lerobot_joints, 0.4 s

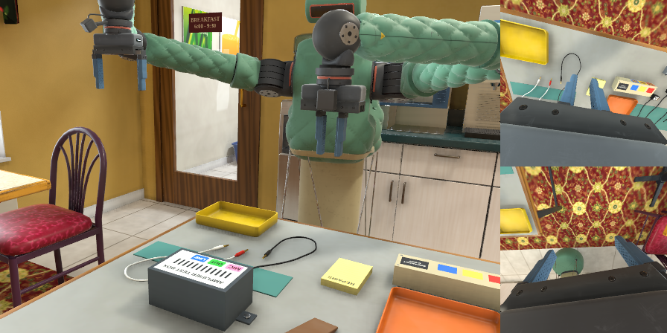R joints 114 61 -101 95 -78 99 -146, 783 -455 298, 0 0 -100, 0 -100 0, 110. L joints 100 28 -96 82 99 -91 42, 893 80 196, -1 1 -100, 21 98 0, 24. Torso joints 569. Camera 1663 153 334, -93 -28 -23, -29 96 3
{"right_j1.pos": 113.7, "right_j2.pos": 61.0, "right_j3.pos": -100.9, "right_j4.pos": 95.3, "right_j5.pos": -78.0, "right_j6.pos": 98.5, "right_j7.pos": -145.9, "right_grip.pos": 100, "left_j1.pos": 100.4, "left_j2.pos": 28.0, "left_j3.pos": -95.7, "left_j4.pos": 82.2, "left_j5.pos": 99.0, "left_j6.pos": -90.5, "left_j7.pos": 41.8, "left_grip.pos": 22, "t1.pos": 568.9}

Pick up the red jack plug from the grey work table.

{"right_j1.pos": 113.8, "right_j2.pos": 61.0, "right_j3.pos": -100.8, "right_j4.pos": 95.4, "right_j5.pos": -78.0, "right_j6.pos": 98.6, "right_j7.pos": -145.8, "right_grip.pos": 100, "left_j1.pos": 96.3, "left_j2.pos": 18.3, "left_j3.pos": -96.8, "left_j4.pos": 70.3, "left_j5.pos": 97.1, "left_j6.pos": -87.6, "left_j7.pos": 34.6, "left_grip.pos": 22, "t1.pos": 568.7}
